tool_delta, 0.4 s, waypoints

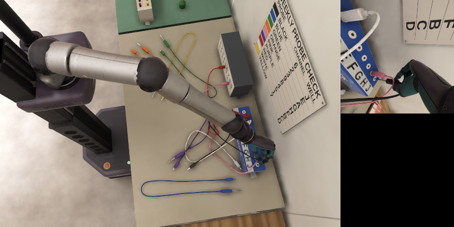R 315 1023 152, 18 68 -71, 97 0 23, 1, tips 14 35 124, 16 58 126, 7 45 63, -10 43 56, -22 42 51. Base. Camera 1168, -5 94 33, 100 5 0

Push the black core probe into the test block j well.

R497499495500500500499t504525490i505474488m500500500r500499500l500500500 B500500500
